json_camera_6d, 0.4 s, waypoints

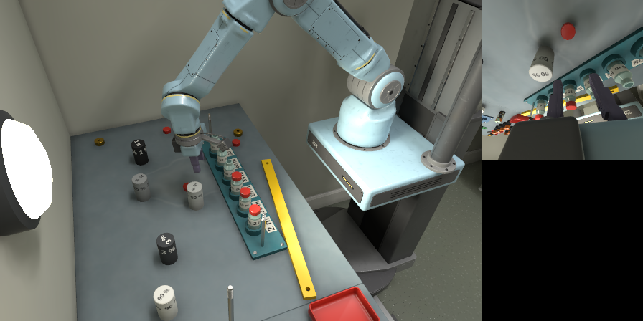R -114 15 944, 11 76 64, 11 -65 75, 38. Camera 736, 0 -76 -65
{"arm": {"position": [-0.114, 0.015, 0.944], "rotation": [-0.988, 0.011, 0.155, 0.111, -0.646, 0.755], "gripper": 0.038}}

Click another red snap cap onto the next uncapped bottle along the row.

{"arm": {"position": [-0.155, 0.048, 0.984], "rotation": [-0.952, -0.095, 0.292, 0.286, -0.625, 0.727], "gripper": 0.038}}
